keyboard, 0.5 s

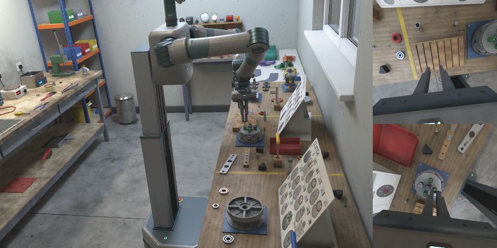R 253 817 1876, 0 100 0, -100 0 -2, 9. L 261 824 2123, 0 100 0, -19 0 -98, 29. Base. Camera 953, -4 40 92, 100 10 0

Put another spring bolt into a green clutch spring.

R> a1 f19 w1 x9
